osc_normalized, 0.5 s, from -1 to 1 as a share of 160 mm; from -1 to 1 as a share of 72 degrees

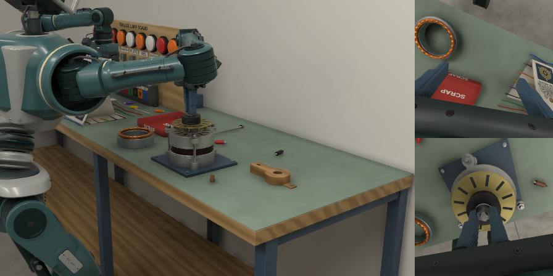R 417 -192 1022, 2 0 -100, -12 -99 0, 18. L 343 227 1064, 1 1 -100, -16 99 1, 110. Base. Camera -466 -1493 1412, 56 77 -29, 81 -59 0

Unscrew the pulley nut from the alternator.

[0.051, 0.001, 0.000, 0.003, 0.004, 0.033, 1.00, 0.000, 0.000, 0.000, 0.000, 0.000, 0.000, -1.00, -0.002, 0.000, 0.000]
